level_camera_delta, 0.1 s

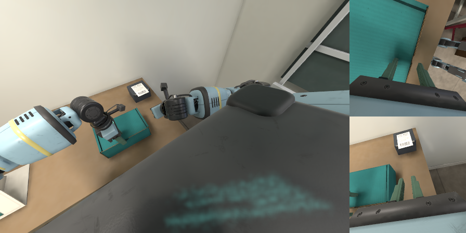R -84 440 385, -44 66 61, 81 0 58, 19. L -248 491 245, 15 99 1, 58 -8 -81, 51. Base. Camera 587, 0 80 60, 100 0 0

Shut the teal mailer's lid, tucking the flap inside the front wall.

R498500503502499498500 L500500499500500500499 B500500500
